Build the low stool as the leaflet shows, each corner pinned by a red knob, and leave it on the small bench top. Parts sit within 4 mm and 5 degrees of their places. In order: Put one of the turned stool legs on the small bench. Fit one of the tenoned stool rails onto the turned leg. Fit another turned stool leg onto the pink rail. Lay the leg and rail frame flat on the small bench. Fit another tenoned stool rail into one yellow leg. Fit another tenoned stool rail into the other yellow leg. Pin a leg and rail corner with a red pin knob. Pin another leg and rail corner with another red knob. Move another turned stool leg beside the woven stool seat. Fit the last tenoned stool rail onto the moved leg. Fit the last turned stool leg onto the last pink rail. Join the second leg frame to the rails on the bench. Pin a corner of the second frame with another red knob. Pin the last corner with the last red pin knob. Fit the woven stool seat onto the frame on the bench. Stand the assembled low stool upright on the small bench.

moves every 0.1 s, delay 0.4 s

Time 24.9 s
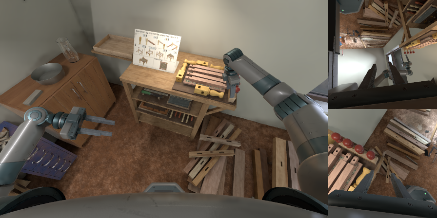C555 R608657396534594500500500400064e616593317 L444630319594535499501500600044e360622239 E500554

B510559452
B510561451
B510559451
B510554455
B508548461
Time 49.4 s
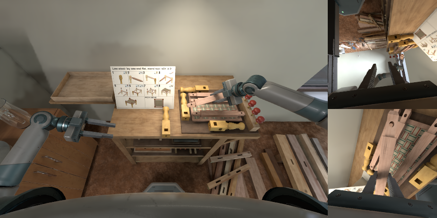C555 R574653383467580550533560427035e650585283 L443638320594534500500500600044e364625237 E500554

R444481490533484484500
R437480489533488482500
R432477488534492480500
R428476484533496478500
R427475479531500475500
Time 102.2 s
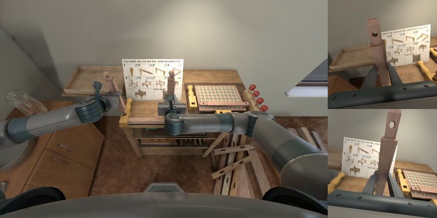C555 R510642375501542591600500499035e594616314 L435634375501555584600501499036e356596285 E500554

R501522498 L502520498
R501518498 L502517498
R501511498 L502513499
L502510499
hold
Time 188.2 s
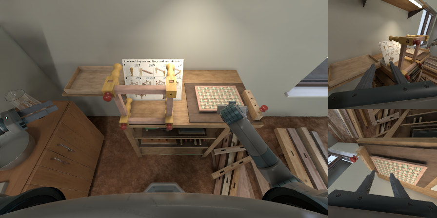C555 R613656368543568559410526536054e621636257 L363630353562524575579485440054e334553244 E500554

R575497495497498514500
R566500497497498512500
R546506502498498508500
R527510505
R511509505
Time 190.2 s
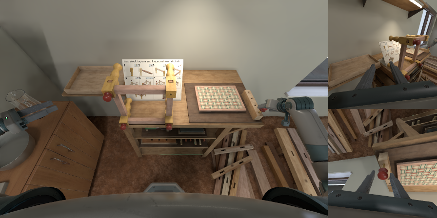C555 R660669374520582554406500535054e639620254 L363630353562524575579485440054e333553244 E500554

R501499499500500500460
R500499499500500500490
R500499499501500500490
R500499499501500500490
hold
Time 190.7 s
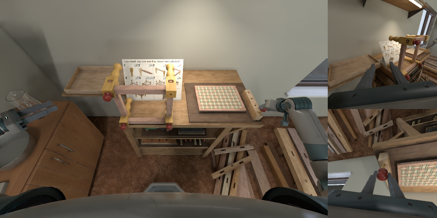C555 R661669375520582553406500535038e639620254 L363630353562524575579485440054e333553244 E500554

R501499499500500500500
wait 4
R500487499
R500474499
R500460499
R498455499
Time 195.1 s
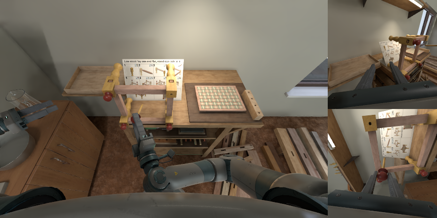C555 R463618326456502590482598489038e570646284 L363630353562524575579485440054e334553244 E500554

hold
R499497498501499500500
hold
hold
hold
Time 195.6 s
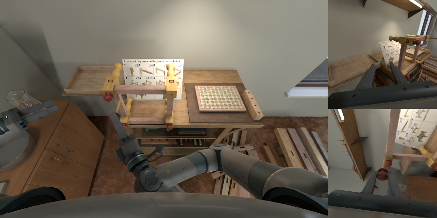C555 R451609321444495583491600500038e563643291 L364630353562524575579485440054e334553244 E500554

hold
hold
R502499499
hold
R502499499
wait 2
B500496500
B500486500
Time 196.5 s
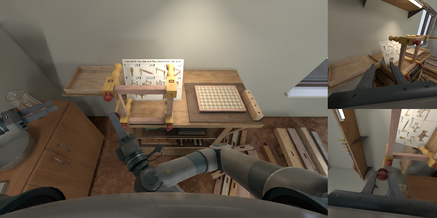C555 R451609321444495583491600500038e563642292 L364630353562524575579485440054e334553244 E500554

B501471500
B501457500
B501448500
B501443500
B501443500
B500448500
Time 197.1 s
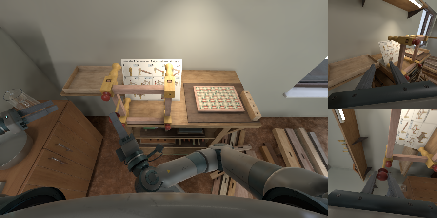C555 R452609321444495583492600500038e570642292 L365631353562524575579484440054e340552244 E500554

B500458499
B501471499
B501485500
hold
hold
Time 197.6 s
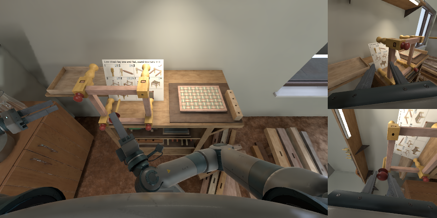C555 R450609321444495583491600500038e563642291 L363630353561524575579485440054e334553244 E500554

hold
hold
hold
hold
hold
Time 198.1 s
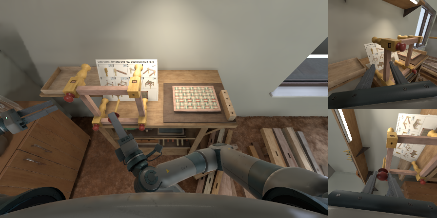C555 R450609321444495583491600500038e563642291 L363630353562524575579484440054e334553244 E500554

hold
hold
hold
hold
hold
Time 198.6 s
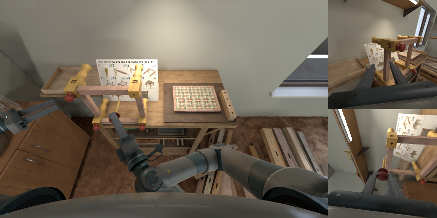C555 R450609321444495583491600500038e563642292 L363630353562524575579485440054e334553244 E500554

R514504502501499501500
R526509507502498501500
R536515515501499501500e549491506
R538518521500500500500e548489507
R529516522499501499500e534490507
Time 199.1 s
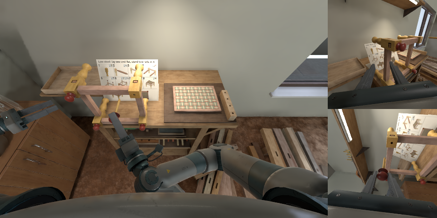C555 R451609321444495583491600500038e564642292 L364630353562524575579485440054e334553244 E500554

R516512519e519492507
hold
R501502505
R501500501
hold
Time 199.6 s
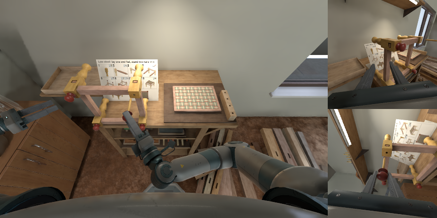C555 R463615328443494582491600500038e581639294 L363630353562524575579485440054e334553244 E500554

hold
hold
R502499503501500498500
R502500508503500496500
R502500514
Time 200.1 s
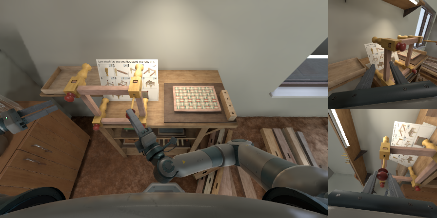C555 R464616331444495582491600500038e582638294 L363630353562524575579484440054e334553244 E500554

R501500518
R501499520
R502499521
R502499521e503489514
R502499520
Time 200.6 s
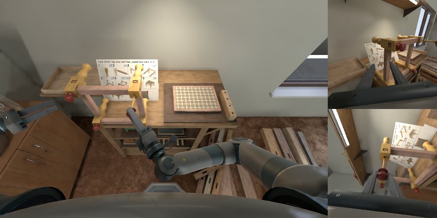C555 R464616334443495582495600502038e584636297 L363630353562524575579485440054e334553244 E500554

R502499521
R502499521
R501499521
R501499520
R501498518
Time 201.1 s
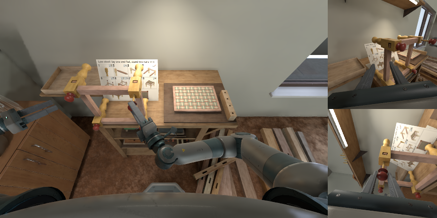C555 R464617343443495582495600503038e585632302 L363630353562524575579485440054e334553244 E500554

R502498516
R502499510
Re500495506
hold
R501499499
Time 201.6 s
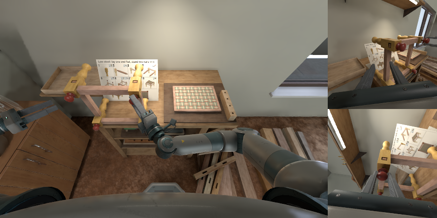C555 R464616352443495582495600503037e587629305 L363630353562524575579485440054e334553244 E500554

hold
hold
R501499499500500500520
hold
hold
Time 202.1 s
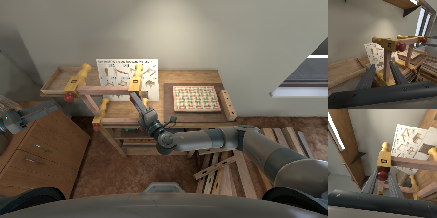C555 R464617354443495582495600503037e587628306 L363630353562524575579485440054e334553244 E500554

hold
R505499493 L507501496500499498460
R513500483 L518505491500497496460
R527504481498503500532 L534512484500495492460
R545511489494508499500e525505482 L551518476499493487486
R558518508489514497500e527501486 L564523471499491483500
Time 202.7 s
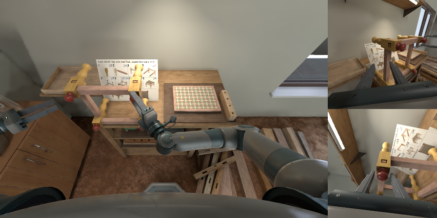C555 R464616354443495582495600502057e587628306 L363630353562524575579484440054e334553244 E500554

R564523532485519496500e523495494 L570525469498489480500
R566526548483522495500e518490502 L573526472497489478500
R567527554481523494500e515487508 L575527475496489476500
R570525553480523493500e515483512 L577526481495490475500
R573522549479522491500e516479515 L580523487494490473500
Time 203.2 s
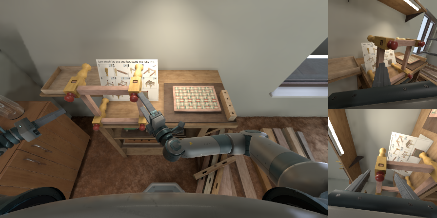C555 R479621352452503588497600495089e596629300 L381637346558515580580471448000e334558244 E500554

R577518544477520490500e519474517 L582518496493491472500
R580515539475519489500e522469518 L584514504492491472500
R583511534474516488500e525464518 L584508513492492474500
R583507529473514488500e528460517 L583503519491493477500
R584506526471511490500 L582497523491493480500
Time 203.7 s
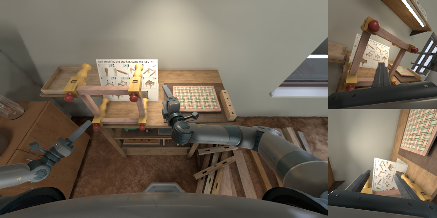C555 R508632373483532593501595467089e604622305 L413648337547501588571440463000e340583247 E500554

R583504523470509493500 L582493525492493483500
R582503522469507496500 L581490527492493486500e558564527
R581503522469506498500 L581487528492493489500e564560532
R579503522469504501500 L579485531491492490500e571555537
R578502522469503504500 L577484534490491491500e579550540
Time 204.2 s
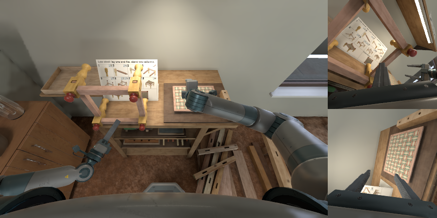C555 R545637389511569572504572430089e616605310 L450650345534498594547414481000e357614253 E500554

R577500520470501507500 L573484538488490492500e585542545
R577497517471500508500 L570484543486490492500e590533550
R574493512474499509500 L564484549483489491500e593522554
R567490506477499508500 L557484556480487490500e595511557
R554489502483498507500 L548485563477486488500e594498559
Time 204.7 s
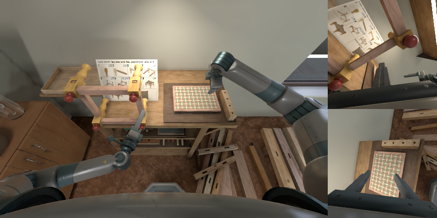C555 R579638398513594533499533406089e625589313 L482645359522506597534406498000e387638267 E500554

R538491499489498505500 L540486568475485487500e592486560
R522494498494499502500 L532487568475485487500e585476559
L525488565475485488500
L518490554479487489500
L511493539484491492500
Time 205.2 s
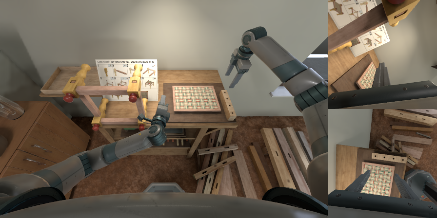C555 R603636402501600504499504400089e625578317 L504639381508528596520406526000e425642290 E500554

R499498498 L505496523490494495500
R499498498500500500500 L500497511
hold
hold
hold
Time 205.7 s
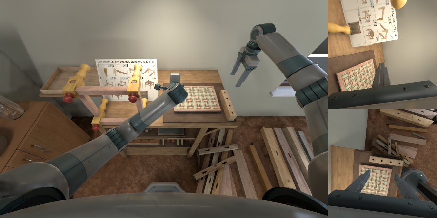C555 R607635401500600500500500400089e624577318 L514635405497557582498418557000e449631307 E500554

hold
hold
hold
R497498498 L497499499
L496499499
R497498499
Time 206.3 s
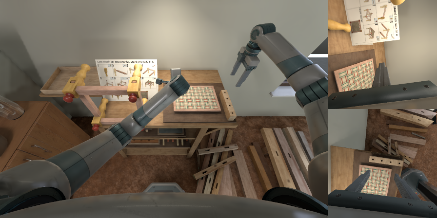C555 R607635401500600500500500400089e624577318 L514635406497558582497418558000e451630308 E500554

hold
hold
hold
hold
R499501498 L499501499
R499506498e496508503 L499507499e501506501
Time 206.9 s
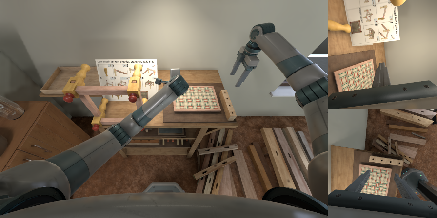C555 R607635401500600500500500400089e624577318 L513635406497558582497418558000e450630308 E500554

R499514498e496516503 L499514499e501514501
R498521499e496523503 L499522499e500522501
R499528499e496527503 L499528499e500526500
R499531499e496529502 L499531499e500528499
R499529498e496529502 L499529498e500527499
R499526498e496527503 L499527498e501526500
R499525498e496526503 L499525499e501525501
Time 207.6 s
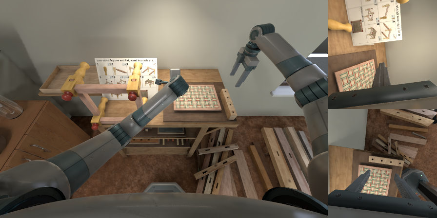C555 R607635401500600500500500400089e624579318 L513636407497558582497418558000e450631308 E500554

R499523499e497525503 L499524499e501525502
R499525499e497526503 L499525499e501526502
R499526499e497527503 L499526499e501527501
R499526498e497528503 L499526499e501527501
R499526498e496528503 L499526499e501527501
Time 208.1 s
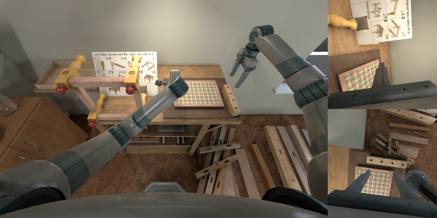C555 R607637401500600500500500400089e624579318 L513637406497558582497418558000e450632307 E500554

R499526498e496528503 L499526499e501526501
R499524499e496526503 L499524499e501525502
R498518499e497523503 L499519499e501523503
R498510499e497515503 L499511499e501516503
hold
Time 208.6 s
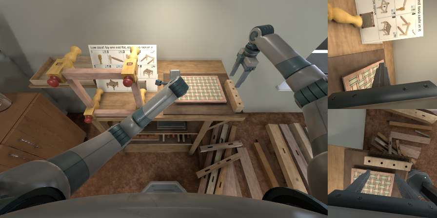C555 R607637401500600500500500400089e624579318 L513637406497558582497418558000e450632307 E500554

hold
hold
hold
hold
R498499511500499500500 L497499511
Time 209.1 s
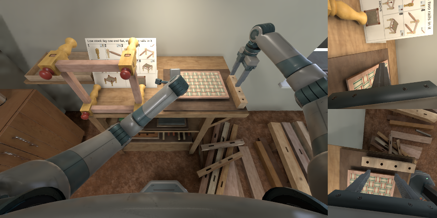C555 R607635401500600500500500400089e624577318 L513635406497558582497418558000e450630308 E500554

R496500523501498501500 L496500523
R494508531500499500500 L494508530501499499500
R494518530500500499500 L494519529
R496521521 L495522519
R498519510 L497519509
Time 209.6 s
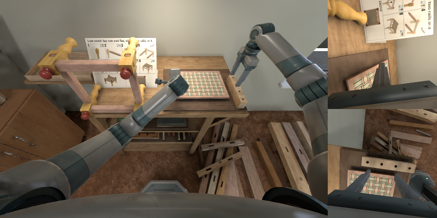C555 R607635403500600500500500400089e621576321 L513635409497558582497418558000e450629310 E500554

R500511502 L499511501
hold
hold
R498500499
hold
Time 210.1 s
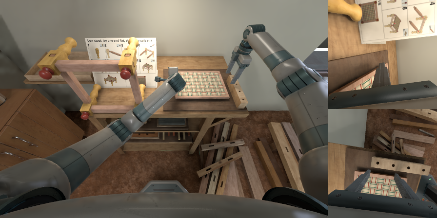C555 R606642413500600500501500400089e611576327 L512643417496557582496418557000e451628310 E500554

hold
hold
hold
L500498499
hold
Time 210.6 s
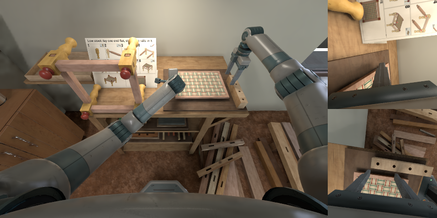C555 R606643413500600500501500400089e611576327 L512643417496557582496418557000e451628310 E500554

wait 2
R499506498 L499503499
R499514498500501500500 L499508499
R499523498 L500512498
R499525498 L500514499
R498521498 L500515499499500500500
R496514498 L500515499
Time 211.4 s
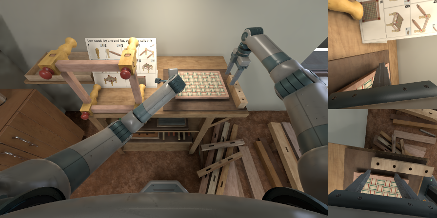C555 R606645413500600500500500400089e611577327 L512644418496557582496418557000e451628310 E500554

R496510498 L500514499
R496509498 L500513498
R497510498 L499511499
R496510499 L500508499
R492506499500500501500 L504503499
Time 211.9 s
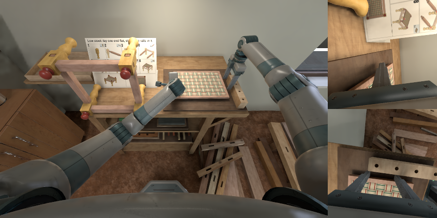C555 R605654413500600500500500400089e608581327 L512651418496558581496418558000e451629308 E500554

R487503498500500502500 L508500499
R485500498500500503500 L511499499
R485499498 L510499499
R484499499 L511499498
hold
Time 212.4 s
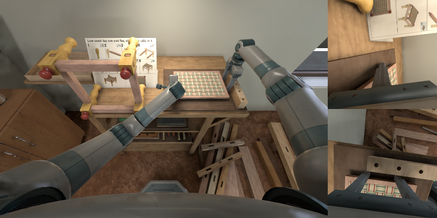C555 R603657413499600500500500400090e607583328 L514654418496558581496418558000e452630308 E500554

R484499499500499503500 L511499498500502499500
hold
hold
R484489499 L511489498
R483479499 L511478496
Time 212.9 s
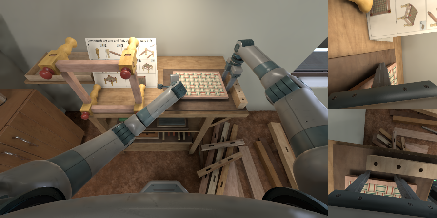C555 R603657413500600500499500400090e607583328 L513654418494558581497418558000e454629308 E500554

R481467495503499503500 L508466491502502498500
R477460487506498503500 L504459483
R472461478509498504500e537503475 L499460473504502498500
R468465471511498504500 L495464466505502498500
R465470466513498504500 L492469461506502498500
R463474461515498504500 L490472456507502498500
R461476456517498504500 L488475451508502498500
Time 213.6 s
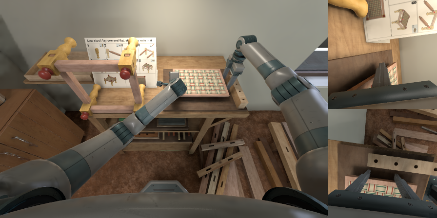C555 R600647409500600504499504400090e616583321 L511644414494557582497418557000e451630307 E500554

R460481450519498503500 L487480445508503498500e473520473
R459487445521498503500 L486487440509503498500e470522468
R460495442523498504500 L486495437509502498500
R461503441523497504500 L488503436510502498500
R464510441523497504500 L490512436510502498500
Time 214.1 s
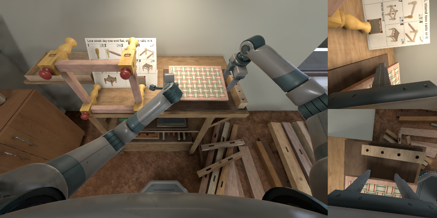C555 R591638393501596527499527404090e635587304 L502635397494549587497413549000e439637299 E500554

R465516442523497503500 L492519437510503499500
R468522444522496503500 L494525440509503499500
R470524448521496504500 L497527444509503498500e473513449
R473521457517496504500 L501523455507503498500
R476514468512496503500 L504517467505503498500
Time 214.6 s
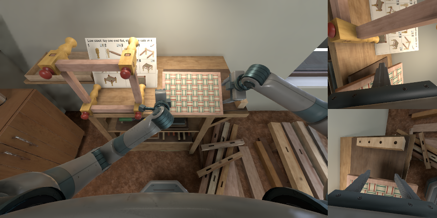C555 R582640373501584554499554416090e647594281 L493636375494538592497408538000e425647280 E500554

R480507481 L507509481
hold
hold
hold
hold
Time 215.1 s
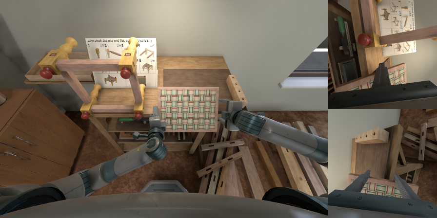C555 R577650357501568574500574432090e650601264 L488646358494529596497404529000e415651264 E500554

hold
B496502500
B485508500
B472515500
B465519500
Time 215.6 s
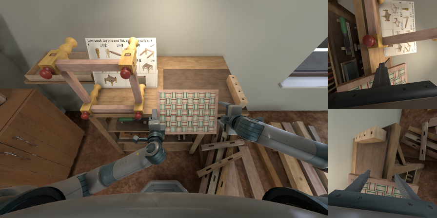C555 R577651356501567574500574433090e650602264 L488648356494529596497404529000e415651263 E500554

B468517500
B479511500
hold
hold
hold
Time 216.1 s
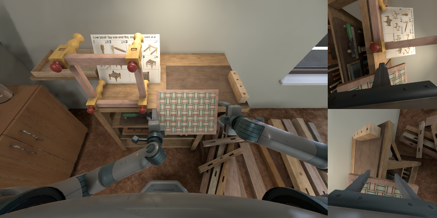C554 R577650356501567574500574433090e650602265 L488647357494528596497404528000e416651264 E500554

hold
hold
R483493493
hold
hold
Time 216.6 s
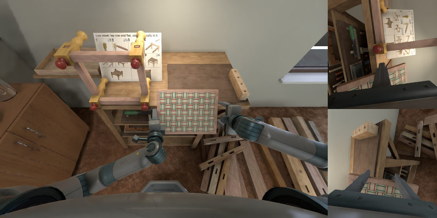C555 R577651355501567574500574433090e649601262 L487648356494529595497404529000e415651262 E500554

hold
hold
hold
R476501488506496503500 L504501487503503498500
R467506480511496503500 L494507479505503498500
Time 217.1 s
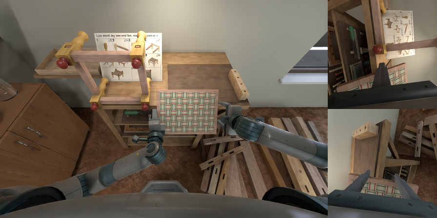C555 R577651356501567574500574433090e650601263 L488648356494529596497404529000e415651263 E500554

R453511472516496503500 L480513471506503498500
R442511469517497502500 L469514469507503498500e454490470
R433511472516497502500 L460514472506504498500
R428510477513496502500 L455512478505504498500
R425508483510496502500 L453510484504504498500
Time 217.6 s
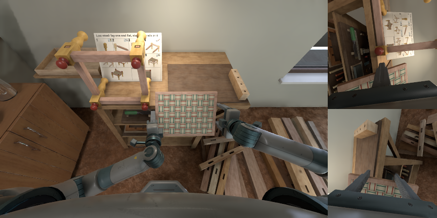C555 R572653351500560580500580440090e647608259 L483650352493525597497403525000e409650257 E500554

R424506487508496502500e441551498 L451507488504503498500e446471484
R423503490507496502500e438547503 L450503492503503498500
R422499493506496502500e437542507 L450499495503503498500
R423494496506496502500e436537509 L450494497
R424488498507496502500 L451489499503503498500
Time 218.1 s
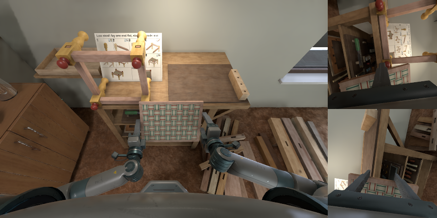C555 R547659344501543590500590457090e627632252 L458657344494518598497402518000e385641247 E500554

R425482501508496502500 L452483502503503499500
R427476503508496502500 L454478504503503499500
R430470505509496501500e439518518 L457471506504503499500
R433464507510496501500e442513521 L460466508504503498500
R436460508511495502500e446509523 L464461510505503498500
